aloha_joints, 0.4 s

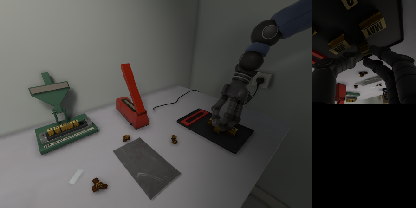R joints 89 65 -123 105 -41 14 -30, 626 -368 51, -3 47 -88, -93 32 20, 6, tips 0 -15 175, 15 19 178, -15 8 174. Torso joints 786. Base. Camera 329 82 370, 79 -43 -44, -48 -87 0
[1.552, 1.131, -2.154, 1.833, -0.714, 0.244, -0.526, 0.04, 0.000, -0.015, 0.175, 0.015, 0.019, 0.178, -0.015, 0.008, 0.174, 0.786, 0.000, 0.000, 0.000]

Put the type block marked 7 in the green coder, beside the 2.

[1.574, 1.121, -2.083, 1.982, -0.764, 0.015, -0.162, 0.00, 0.000, -0.006, 0.171, 0.015, 0.004, 0.173, -0.015, 0.008, 0.174, 0.790, 0.000, 0.000, 0.000]
